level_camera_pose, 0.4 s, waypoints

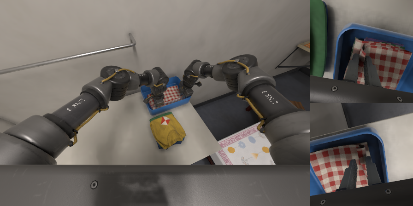R 208 688 532, -4 99 11, 37 12 -92, 19. L 10 688 453, -4 99 11, -37 -12 92, 13. Base. Head 0 56. Camera 759, 0 83 56, 100 0 0
R552672383496599511537512408019 L503672363496599511463488592013 B500500500 E500500

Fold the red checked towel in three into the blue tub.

R552671382496599513536513408019 L503671363495599513463486592019 B499500500
